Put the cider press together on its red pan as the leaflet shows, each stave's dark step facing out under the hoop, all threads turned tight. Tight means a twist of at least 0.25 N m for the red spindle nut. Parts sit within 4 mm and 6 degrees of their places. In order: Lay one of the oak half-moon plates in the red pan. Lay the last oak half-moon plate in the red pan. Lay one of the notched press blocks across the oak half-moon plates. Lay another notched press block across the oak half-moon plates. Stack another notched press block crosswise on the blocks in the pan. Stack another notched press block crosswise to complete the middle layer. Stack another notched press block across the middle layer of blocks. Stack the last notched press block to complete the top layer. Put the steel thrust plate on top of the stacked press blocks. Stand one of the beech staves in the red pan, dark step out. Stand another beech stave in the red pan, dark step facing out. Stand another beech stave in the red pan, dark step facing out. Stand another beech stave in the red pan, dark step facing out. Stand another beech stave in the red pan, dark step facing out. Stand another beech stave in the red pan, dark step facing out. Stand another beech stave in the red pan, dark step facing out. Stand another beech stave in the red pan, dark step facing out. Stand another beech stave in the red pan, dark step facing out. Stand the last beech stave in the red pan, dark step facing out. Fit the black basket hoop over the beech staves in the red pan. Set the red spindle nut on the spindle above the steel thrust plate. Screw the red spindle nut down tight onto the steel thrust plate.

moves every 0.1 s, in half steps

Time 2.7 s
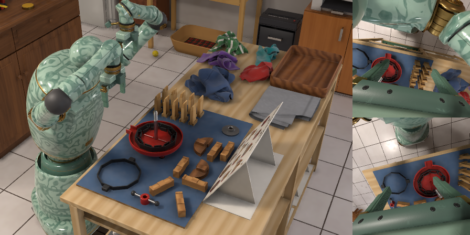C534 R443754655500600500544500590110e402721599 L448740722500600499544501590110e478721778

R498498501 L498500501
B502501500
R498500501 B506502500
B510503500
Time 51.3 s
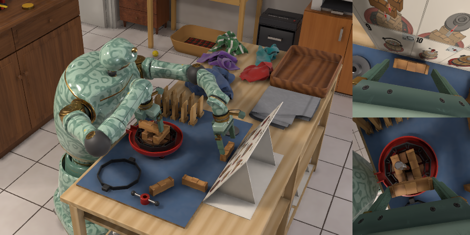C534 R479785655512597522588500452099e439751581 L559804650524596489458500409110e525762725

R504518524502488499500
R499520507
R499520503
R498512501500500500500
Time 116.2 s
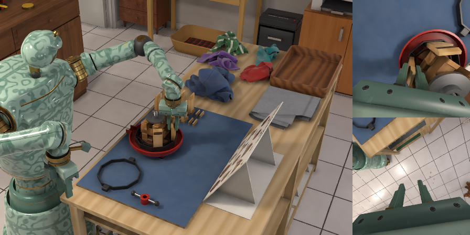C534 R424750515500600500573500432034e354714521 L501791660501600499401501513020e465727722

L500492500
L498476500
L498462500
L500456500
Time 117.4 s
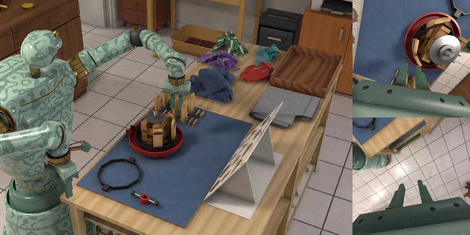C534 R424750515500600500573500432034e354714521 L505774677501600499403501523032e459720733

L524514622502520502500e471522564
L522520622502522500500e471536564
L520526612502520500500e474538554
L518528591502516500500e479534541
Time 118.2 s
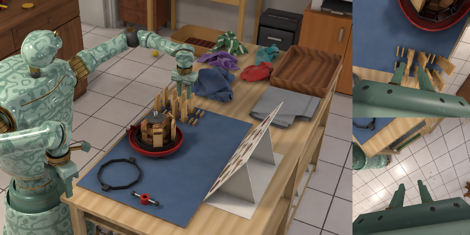C534 R424750515500600500573500432034e354714521 L512784711501600500410501543034e451730751

L498520502
hold
hold
L500498500
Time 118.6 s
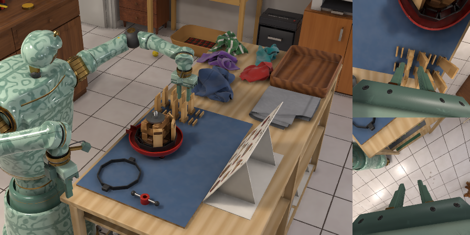C534 R424750515500600500573500432034e354714521 L512786711501600500410501543034e451731751

hold
hold
L502512498500502500500
L504526496500504500500
L502538496
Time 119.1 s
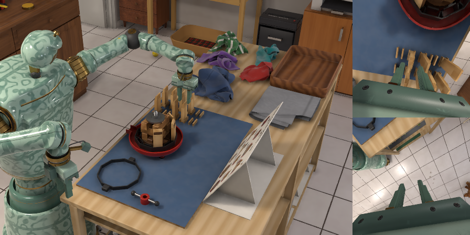C534 R424750515500600500573500432034e354714521 L512790711501600500410501544034e451732750

L500542498
L498540500
L498532502
L498516502
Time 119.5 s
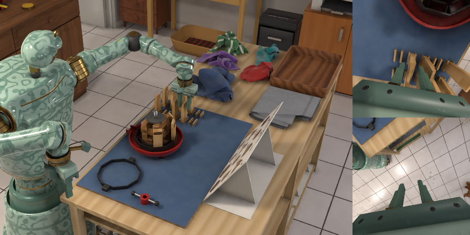C534 R424750515500600500573500432034e354714521 L512798710501600500410500544034e452735750

L498504500498500498466
hold
L498498500500500500500
L500498500
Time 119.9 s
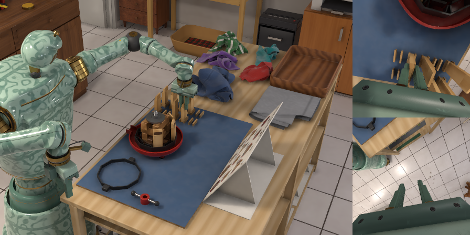C534 R424750515500600500573500432034e354714521 L512798710501600500410501544013e452736751

L500496500
L500482500
L500462500
L500432498
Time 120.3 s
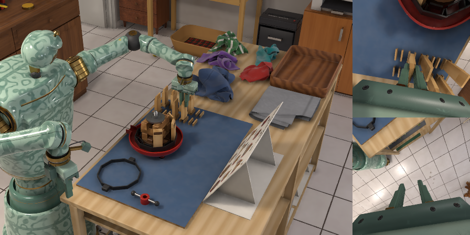C534 R424750515500600500573500432034e354714521 L512793710501600500410501544013e452734750

L498408496500498498500
L491390485500488500500
L482382471500478500500
L470388448500464500500
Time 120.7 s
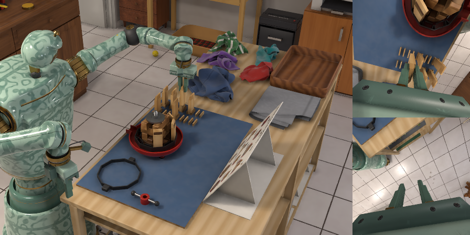C534 R424750515500600500573500432034e354714521 L510770706502600499406502534013e451727749

L457404427502450500500
L446426412500438502500e508452465
L441444402500432500500e511462463
L437454397500428500500
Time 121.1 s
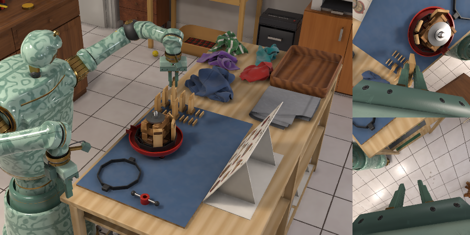C534 R424750515500600500573500432034e354714521 L498755687502600501401502488013e453717742

L435460393498426500500
L435462393498424500500
L435466393498424500500
L435478395498426500500
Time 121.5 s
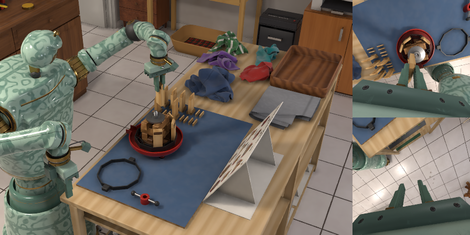C534 R424750515500600500573500432034e354714521 L484747664501600501422501437013e457712730

L437496399498430500500
L446526414498440500500
L458556435498454500500
L475590460498472500500
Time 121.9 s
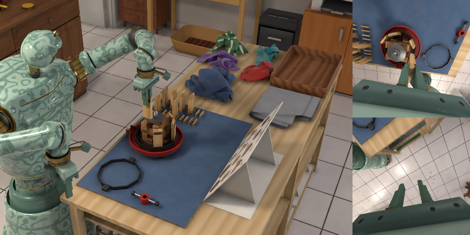C534 R424750515500600500573500432034e354714521 L474755648501600501453501412013e463715718

L485612479498484500500
L491616491
L494604498
L496576502
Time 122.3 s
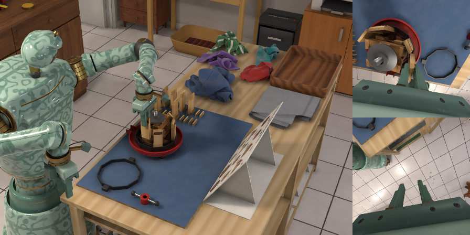C534 R424750515500600500573500432034e354714521 L473778646501600501457501410013e467728717

L498550502
L498524500
hold
hold
hold
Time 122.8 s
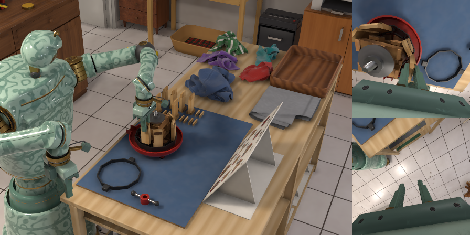C534 R424750515500600500573500432034e354714521 L473783646501600500457501410013e468732718

hold
L500502502
L502506502498500502500
L504508504
L504508504
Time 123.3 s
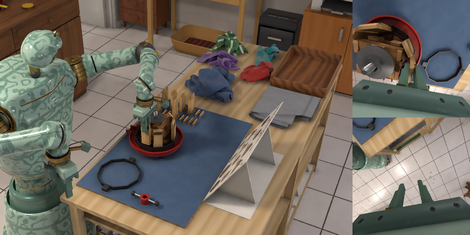C534 R424750515500600500573500432034e354714521 L474784646500600499457499410013e468733719

L502510502
L500510500
L498510500
L498510500
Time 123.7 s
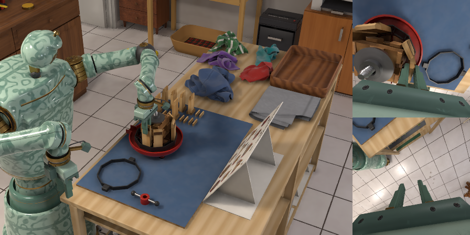C534 R424750515500600500573500432034e354714521 L474786647500600500457500410013e468734719

L498510502
L498510502
L500510500
L500510500
